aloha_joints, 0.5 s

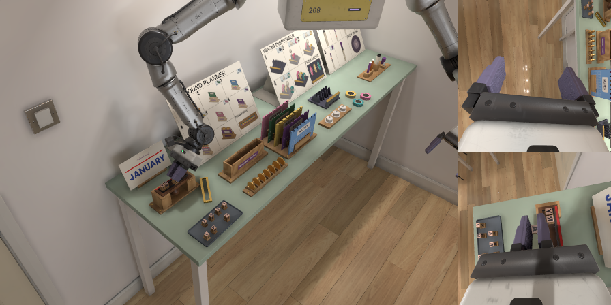R joints 36 62 -113 93 -17 -69 -27, 294 -523 131, 55 -56 -62, -71 -71 0, 13. L joints 1 41 -11 103 79 -65 137, 442 286 299, 28 -67 -68, -82 -54 19, 94. Torso joints 746. Camera 1208 -382 1024, -75 4 -66, 5 100 0
[0.013, 0.718, -0.184, 1.802, 1.376, -1.142, 2.398, 1.00, 0.620, 1.090, -1.978, 1.623, -0.294, -1.207, -0.479, 0.14, 0.746]

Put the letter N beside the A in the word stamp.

[0.013, 0.718, -0.185, 1.802, 1.375, -1.141, 2.398, 1.00, 0.576, 1.080, -1.999, 1.547, -0.338, -1.173, -0.398, 0.00, 0.746]
